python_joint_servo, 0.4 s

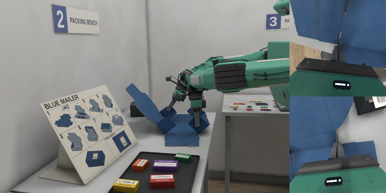R joints 81 45 -89 109 51 -74 71, 657 -204 73, 53 -2 -84, -3 -100 1, 2. L joints 90 25 -99 104 -89 81 -102, 523 41 56, -5 -1 -100, -2 -100 1, 2. Torso joints 515. Base. Camera 641 1388 449, 9 -98 -19, -100 -9 -4
right.servo_j([1.408, 0.793, -1.562, 1.901, 0.892, -1.295, 1.234])
right.gripper.move(0.002)
left.servo_j([1.574, 0.431, -1.728, 1.812, -1.559, 1.418, -1.782])
left.gripper.move(0.002)
torso.move(0.515)
base.move(0.000, 0.000, 0.000)

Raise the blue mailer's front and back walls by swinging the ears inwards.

right.servo_j([1.310, 0.860, -1.614, 2.077, 0.537, -1.257, 1.427])
right.gripper.move(0.000)
left.servo_j([1.483, 0.316, -1.690, 1.395, -1.211, 1.640, -2.075])
left.gripper.move(0.000)
